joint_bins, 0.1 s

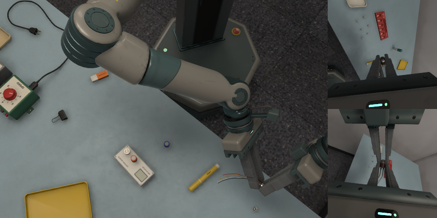R joints -61 142 50 117 -138 50 58, 733 -187 210, 76 12 -64, 50 -73 46, 19. L joints 72 -4 -41 63 -118 86 79, 757 -168 212, 16 -60 -79, 43 -67 60, 17. Torso joints 661. Camera 772 -440 1122, -31 8 -95, 28 96 -1

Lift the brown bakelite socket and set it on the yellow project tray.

128 128 128 128 128 128 128 0 129 128 129 125 129 128 126 0 128
